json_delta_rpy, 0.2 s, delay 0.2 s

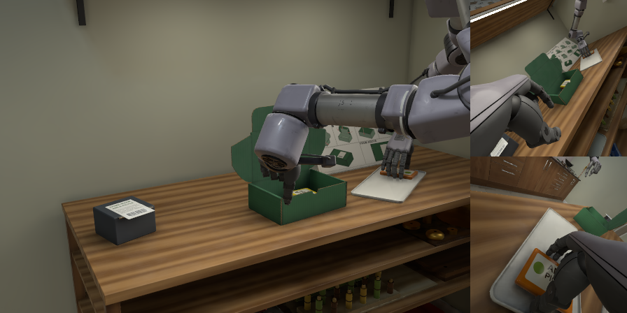R 148 -551 19, 0 0 -100, 20 98 0, 83, tips 15 -2 124, 25 95 125, 5 96 125, -15 96 121, -38 94 107. L 299 240 197, 13 -35 -93, -31 87 -37, 21, tips 15 -21 124, 23 -72 125, 5 -44 74, -11 -40 66, -27 -38 59. Base. Camera 9 1108 525, 41 -87 -27, -91 -42 -3

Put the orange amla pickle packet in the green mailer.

{"right": {"grip": 0.73, "thumb": {"thumb_x": 0.1, "thumb_y": 2.3, "thumb_z": 0.1}, "index": {"index_x": 0.2, "index_y": -3.0, "index_z": 0.0}, "middle": {"middle_x": 0.0, "middle_y": -2.1, "middle_z": -0.1}, "ring": {"ring_x": -0.2, "ring_y": -2.8, "ring_z": 0.0}}}
